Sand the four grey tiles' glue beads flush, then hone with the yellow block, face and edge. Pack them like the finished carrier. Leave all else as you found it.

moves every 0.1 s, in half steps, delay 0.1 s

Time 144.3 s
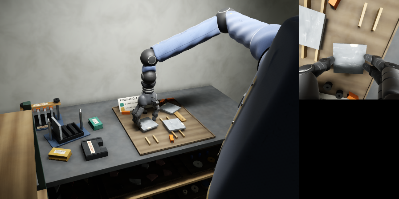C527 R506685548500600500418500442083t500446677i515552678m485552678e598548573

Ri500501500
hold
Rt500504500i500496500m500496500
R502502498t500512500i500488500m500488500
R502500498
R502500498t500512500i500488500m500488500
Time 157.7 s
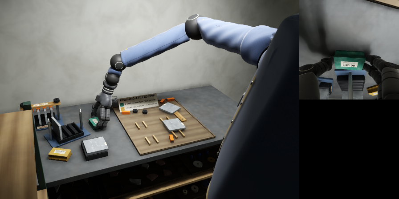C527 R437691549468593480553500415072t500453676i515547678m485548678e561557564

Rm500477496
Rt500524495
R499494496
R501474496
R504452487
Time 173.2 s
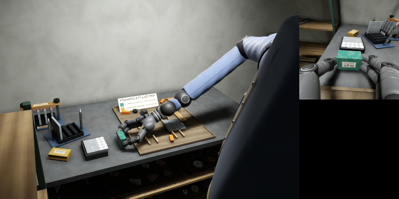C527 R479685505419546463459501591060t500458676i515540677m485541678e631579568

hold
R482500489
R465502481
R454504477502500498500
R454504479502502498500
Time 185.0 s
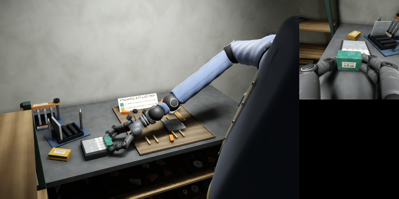C527 R463687498420548464459501591060t500458676i515540678m485540678e615585569

hold
hold
hold
R511498504
R530496513
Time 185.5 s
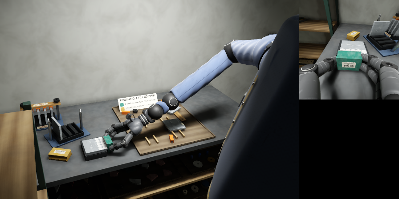C527 R464687499420548464459501591060t500458676i515540678m485540678e615585569

R551494518
R560492519
R553492516
R539494514
R521496507
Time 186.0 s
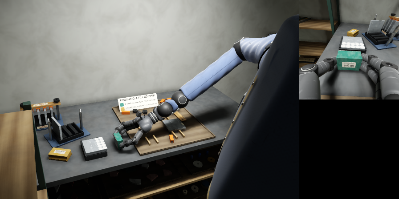C527 R476686504420548464459501591060t500458676i515540678m485540678e628581568

R510498502
hold
hold
hold
R498478500506496501500e503484504
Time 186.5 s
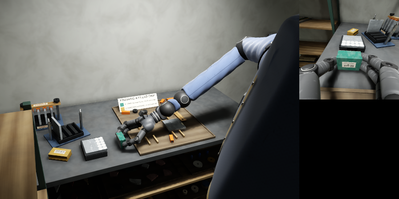C527 R478686505420548464459500591060t500458676i515540678m485540678e630580568

R491462507519490503500e501472506
R475468524548472509500e481472507
R459486539575452515500e461474510
R453496546586442517500e447474510
R451498548587438515500e439472510
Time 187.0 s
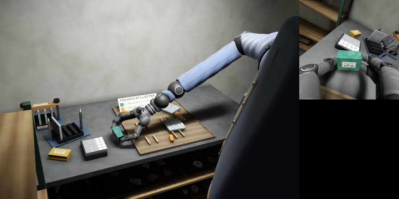C527 R469681514427559466434449555060t500458676i515540678m485540678e623573571

R453496546587434515500e431468509
R453496546585430513500e431464509
R453496546581426512500e422462506
R453496546577424512500e415458503
R451496548575420513500e411452500
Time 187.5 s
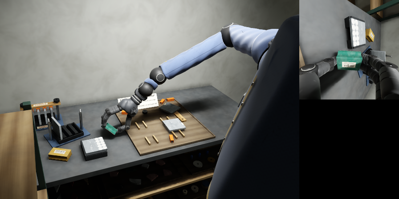C527 R456682528440574470439433457060t500458676i515540678m485540678e603563572

R453498548573418511500
R453496546570416509500
R452498544566414508500e395448486
R452498544562410507500e385440477
R452498544559410505500e388446473
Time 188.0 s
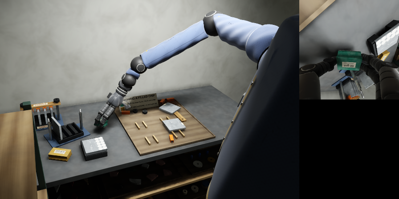C527 R443683541455586475509476403060t500458676i515540678m485540678e577549569

R459502539551416504500e415488477
R468508529541426504500e438518481
R481518519527454502500e460532488
R490526512512482500500e477542494
R496530503504496499500e485538494
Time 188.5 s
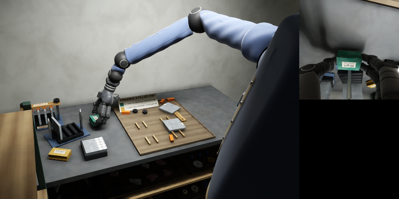C527 R437688548464591479552500415060t500458676i515540678m485540678e563550565

R500530498e487534496
R500516498e491522497
Re495508497
hold
hold
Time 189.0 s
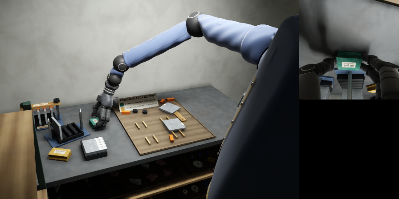C527 R437691548465591478552500415060t500458676i515540677m485540678e561553565

Rt500519496i500485497m500485497
Rt500506499i500495499m500495499
Rt500499500i500501500m500501500
Rt500498500i500502501m500502500
Rt500498500i500503501m500503500
Rt500498500i500505501m500504500
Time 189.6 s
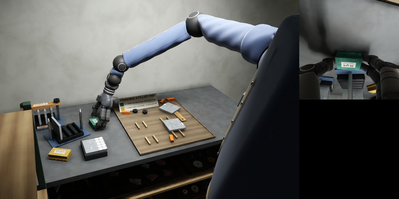C527 R436691548465591479552500415066t500453676i515541677m485543678e561553565

Rt500490500i500514501m500512500
Rt500480499i500526500m500519500
Rt500479499i500531500m500517500
Rt500489500i500529499
Rt500499501i500521499
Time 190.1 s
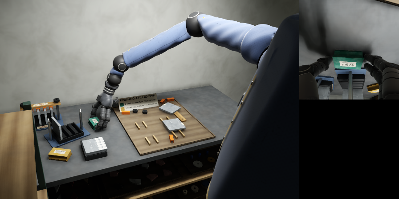C527 R437691549465591479552500415110t500432676i515567677m485562678e561553565

hold
R501502496i500505500
Rt500501500i500500501
Ri500496501
Ri500494501
Ri500492501
Ri500490501
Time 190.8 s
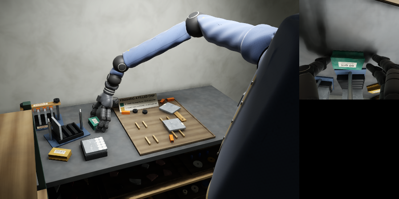C527 R437691548465591478552499415111t500435677i515575677m485563678e561554564

Ri500488502
Ri500486502
Ri500485502
Ri500484502
R502496500i500485502
R507476503i500486502
R511454504i500490501
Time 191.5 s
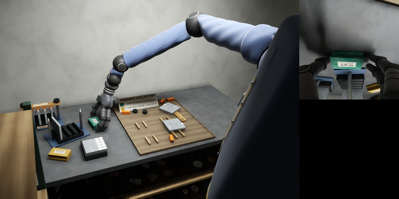C527 R437691548465591478552499415104t500435677i515561678m485563678e562553565

R515436504i500501500
R517438503i500507499
R510460502i500508499
hold
hold
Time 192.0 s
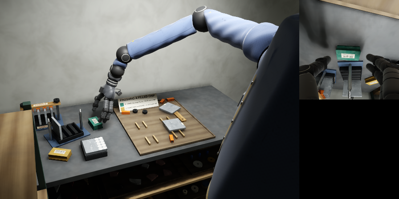C527 R440679550464591479552501414105t500435677i515562678m485563678e568547567

hold
R493468479502490500500t500503500i500499500m500499500
R484436460504480497500t500502500m500498500e470462489
R470408438505470495500e450436479
R462400423505462495500e437432471
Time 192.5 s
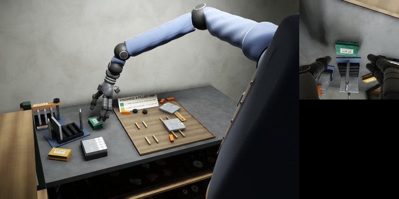C527 R437671545467592477560502420103t500437677i515562678m485562678e563539565

R451410404503456495500e417440460
R444436389503456495500
R439468380503456495500
R436494374501458496500
R438524378500458498500e384506431
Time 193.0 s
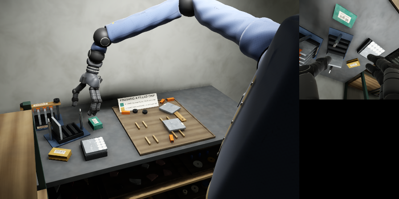C527 R423654517481594470587501450102t500437677i515562678m485562678e538528551

R444548385498458500500
R452574398498458500500
R460590415496462501500
R475580441498478500500
R489556465500492502500
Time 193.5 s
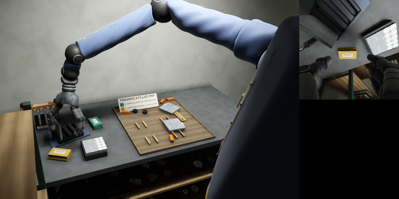C527 R410674489496593463599499486102t500437677i515562678m485562678e513538533

R499530482
R503514491
R501504496
R499500496
hold
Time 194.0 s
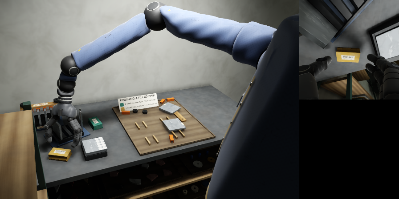C527 R409679487495593463599500487102t500437677i515562678m485562678e511542532

hold
hold
hold
hold
R499514492
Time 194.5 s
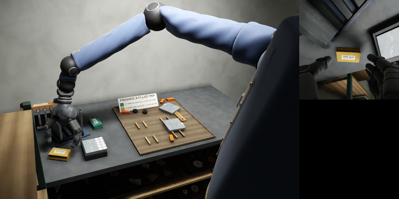C527 R409679487495593463599500487102t500437677i515562678m485562678e511542532

R496532486
R495540483500498500500
R496536485
R498530484
R500524486500500500500
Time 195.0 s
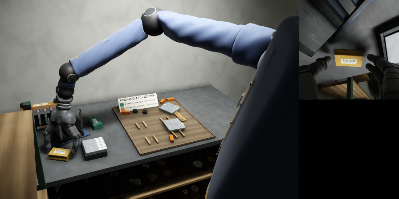C527 R408688484496593463599500488102t500437677i515562678m485562678e508549529

R501514492
hold
Ri500499500
R502498498
Rt500503500i500495500m500496500
Rt500505500i500495500m500495500
Ri500494500m500495500
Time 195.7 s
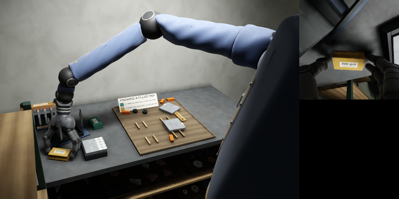C527 R408691483496593463599499488096t500440677i515559678m485558678e507550529

Ri500494500m500495500
Rt500502500i500494500m500495500
Ri500494500m500495500
Rt500502500i500494500m500495500
Rt500503500i500494500m500495500
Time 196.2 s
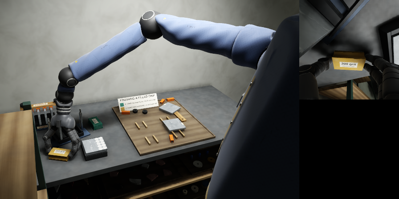C527 R408691483496593463599500488087t500442677i515553678m485552678e507550529

Rt500504500i500494501m500495500
Rt500499500i500495501m500501500
Rt500501500i500499500m500499500
Rt500510499i500492499m500492499
Rt500522498i500485498m500484498
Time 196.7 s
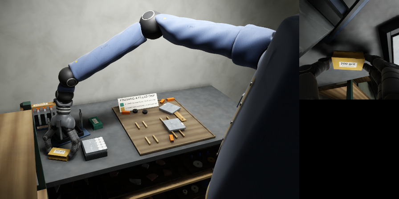C527 R408691483496593463599499488084t500444677i515550678m485550678e507550529

Rt500528496i500479497m500479497
hold
Rt500527496i500477497m500477497
Rt500527495i500477496m500476496
Rt500526495i500477496m500477496
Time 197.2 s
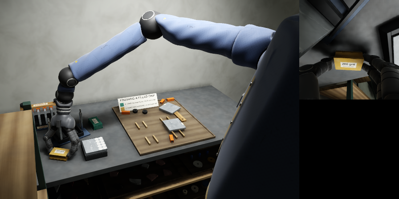C527 R408691483496593463599500488069t500452676i515544677m485544678e507550529

hold
R502492498
R504470499e500482502
R512446502500506500500i500483497m500483497e514462514
R544440511504526499500e550456545
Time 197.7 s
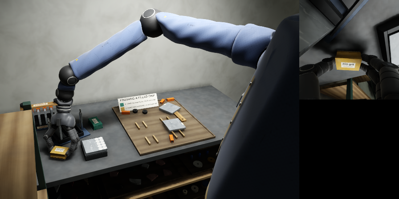C527 R409685483495593463599500486062t500455676i515540677m485540677e509545531

R582450522506548497500e587464576
R600458529504560497500
R602464529502566498500
R602470529502566498500
R604470528500566500500e622502570
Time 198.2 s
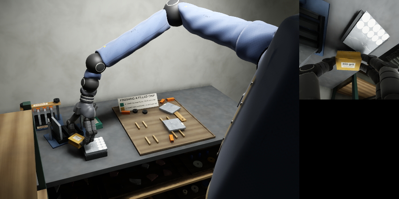C527 R436674492477594476573501432062t500455676i515539677m485539677e539539554

R604470528496566503500e625502561
R587474523496554503500
R563480516496538503500
R535488507496522501500
R516496501498512500500
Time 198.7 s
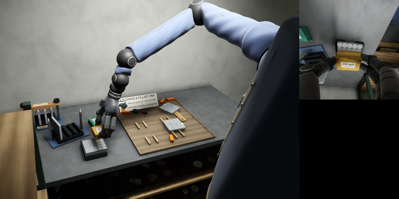C527 R454669498466593484542500409062t500455676i515539677m485539677e563540565

R506498499
hold
hold
hold
R506520499
R508544499498500502500
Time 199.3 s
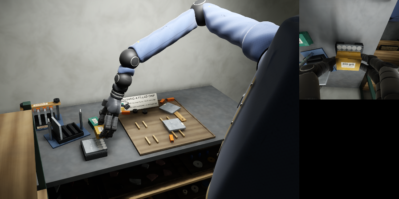C527 R454669498466593485540500408062t500455676i515539677m485539677e565541565

R508550499e505534503
R508544501e500530502
R504532499e502524502
R502522498e498520500
R503514495e500514500
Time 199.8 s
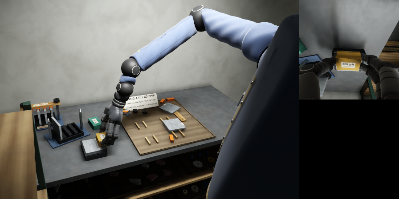C527 R456682498465592484540499408061t500455676i515539677m485539677e565548566

R501504496e500506500
Re500506500
hold
R503504493
R510504474
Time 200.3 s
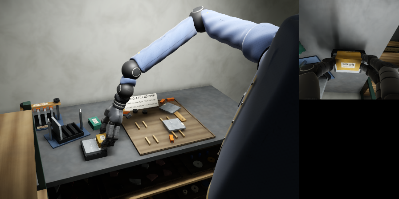C527 R456682498465592484540499408061t500455676i515539677m485539677e565548566

R515504465
R497504507
R479504550e509502503
R496504513e502504502
R520504456e493508497
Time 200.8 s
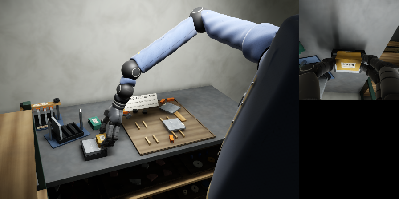C527 R455682500465592484540499408061t500455676i515539677m485539677e565548566

R506504485e496504499
R486502539e509500503
R497500509
R521502452
R508502485
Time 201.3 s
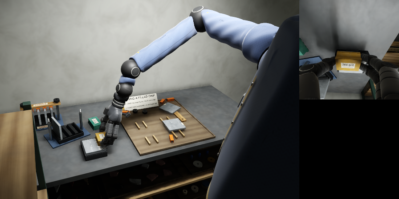C527 R457682497465592484540499408061t500455676i515539677m485539677e564548566

R482502539
R495502509
R521502454
R508502485e496500499
R484502539e504496501
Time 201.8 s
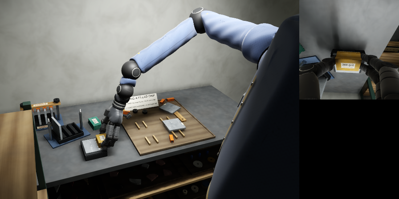C527 R457682496465592484540499408061t500455676i515539677m485539677e564548566

R497502509
R521502454
R508502485e496502499
R482500539e504498501
R495502509e502506502
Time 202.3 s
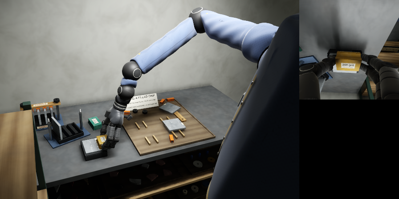C527 R455682500465592484540500408061t500455676i515539677m485539677e565548566

R521502454e493506497
R508502485
R484500539
R496500511
R519502454e492508499
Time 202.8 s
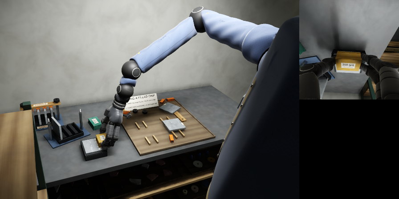C527 R455682500465592484540499408061t500455676i515539677m485539677e565548566

R507502483e496502499
R484502537e504500501
R497500509e504504501
R520502456e494510499
R506502487e500508500
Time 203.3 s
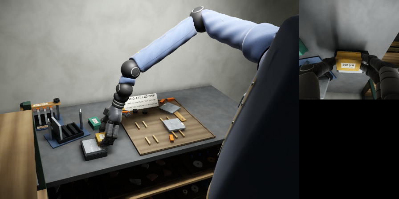C527 R457682497465592484540499408061t500455676i515539677m485539677e564548565

R484500539e509502503
R497500509e504504501
R519502454
R507502483
R484500539e508500501
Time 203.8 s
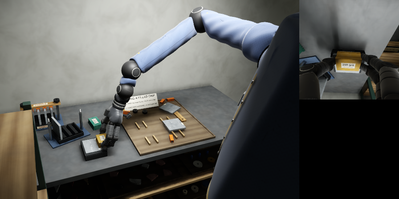C527 R456682497465592484540499408061t500456676i515540677m485540677e564549566

R498500510e501500504
R521500454e494508499
R506502485e496506501
R480502542e504500501
R487500532
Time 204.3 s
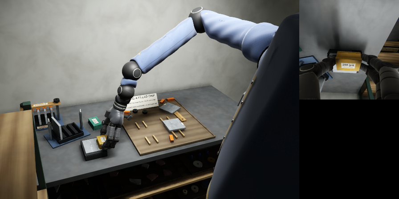C527 R456682499465592484540499408061t500456676i515540677m485540677e565548566

R508500485
R512500472
R507500483
hold
hold
